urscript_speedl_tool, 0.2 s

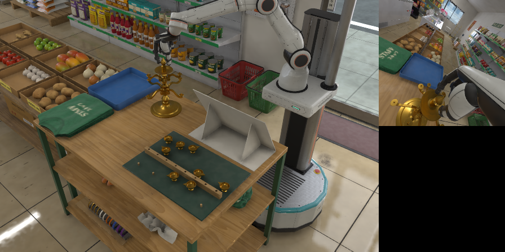R -149 909 1765, -1 100 -1, -55 0 84, 12, tips 4 43 177, 39 88 179, 9 63 99, -14 58 88, -31 57 79. Base. Camera 2041, -1 61 79, 100 1 0

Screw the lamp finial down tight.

speedl(in_tool([0.000, 0.000, 0.000, 0.00, 0.00, 0.00]), a=5)
rq_move(255)
set_thumb([0.018, 0.030, -0.002])
set_index([-0.014, -0.028, -0.007])
set_middle([0.000, 0.000, 0.000])
set_ring([0.000, 0.000, 0.000])
set_little([0.000, 0.000, 0.000])
set_base([0.000, 0.000, 0.00])
